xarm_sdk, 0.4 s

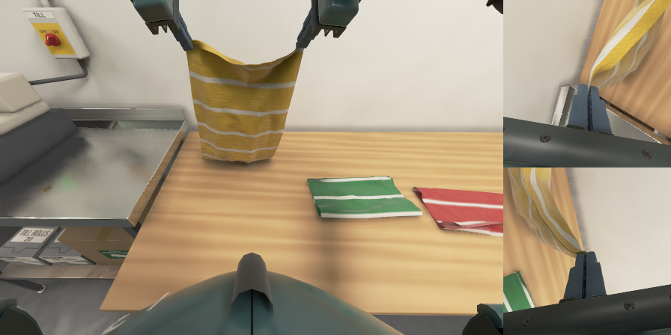R 553 -107 1230, 69 15 -71, 71 2 70, 1. L 566 140 1224, 62 -9 -78, -78 -7 -62, 2. Base. Head 0 43. Camera 112 0 1282, 73 0 -68, 0 -100 0
right.set_servo_cartesian([553.0, -107.1, 1230.5, 135.2, -5.4, 96.7])
right.set_gripper_position(11)
left.set_servo_cartesian([566.3, 139.8, 1224.1, -141.5, -6.7, -90.0])
left.set_gripper_position(18)
base.move(0.0, 0.0, 0.0)
head.move(0.1, 43.1)

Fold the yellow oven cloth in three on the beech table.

right.set_servo_cartesian([582.6, -107.8, 1298.8, 131.8, -6.0, 96.2])
right.set_gripper_position(7)
left.set_servo_cartesian([593.9, 139.8, 1293.4, -134.7, -5.8, -95.0])
left.set_gripper_position(7)
base.move(0.0, -0.1, 0.0)
